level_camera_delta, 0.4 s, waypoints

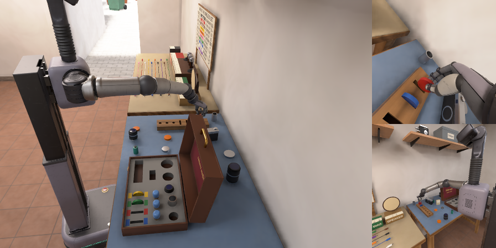R 115 728 1188, 0 100 0, 99 0 13, 3, tips 13 33 105, 20 49 105, 5 48 105, -8 35 47. Base. Camera 803, 2 56 83, 100 -4 0

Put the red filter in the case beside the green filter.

R451450432505516499497t501513495i499495498m500494497r500500500 B500500500
